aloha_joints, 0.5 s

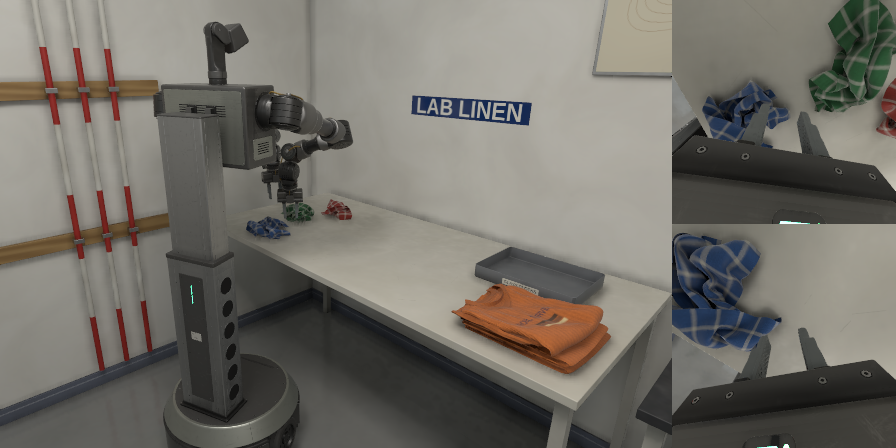R joints 74 9 -113 103 -66 -28 -27, 412 -64 102, 11 5 -99, 49 -87 2, 40. L joints 84 9 -115 81 -61 -5 30, 538 94 143, 5 -2 -100, 73 -68 5, 40. Torso joints 903. Base. Camera -1297 -1079 736, 86 40 -32, 42 -91 1
[1.460, 0.163, -2.004, 1.421, -1.073, -0.082, 0.521, 0.37, 1.294, 0.156, -1.976, 1.799, -1.146, -0.482, -0.472, 0.36, 0.903, 0.000, 0.000, 0.000]

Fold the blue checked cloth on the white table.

[1.445, 0.191, -1.976, 1.450, -1.098, -0.112, 0.651, 0.34, 1.258, 0.147, -1.926, 1.769, -1.204, -0.487, -0.145, 0.36, 0.903, 0.000, 0.000, 0.000]
